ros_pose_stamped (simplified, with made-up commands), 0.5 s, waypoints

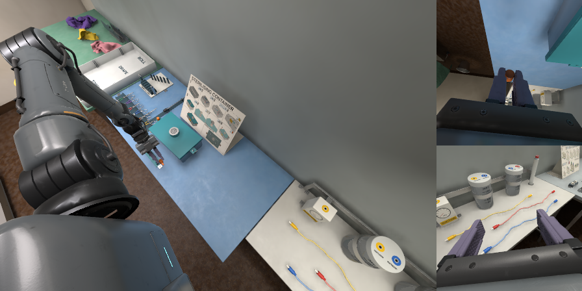R 276 -325 280, 81 -48 -35, -43 -88 21, 94. L 113 473 156, 8 -63 -77, 99 12 1, 16. Base. Head 57 64. Camera 194 52 927, 24 37 -89, 84 -55 0
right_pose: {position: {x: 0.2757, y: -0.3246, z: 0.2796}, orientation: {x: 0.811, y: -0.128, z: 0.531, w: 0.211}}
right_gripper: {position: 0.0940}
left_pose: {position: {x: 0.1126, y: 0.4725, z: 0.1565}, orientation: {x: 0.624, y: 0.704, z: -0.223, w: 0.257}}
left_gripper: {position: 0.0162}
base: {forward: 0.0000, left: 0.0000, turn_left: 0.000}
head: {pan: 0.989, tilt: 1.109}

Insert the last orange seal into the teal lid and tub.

right_pose: {position: {x: 0.2759, y: -0.3249, z: 0.2797}, orientation: {x: 0.811, y: -0.128, z: 0.530, w: 0.212}}
left_pose: {position: {x: 0.2090, y: 0.4500, z: 0.1834}, orientation: {x: 0.811, y: 0.566, z: -0.119, w: 0.086}}
left_gripper: {position: 0.0004}
base: {forward: 0.0000, left: 0.0000, turn_left: 0.001}
head: {pan: 0.988, tilt: 1.109}
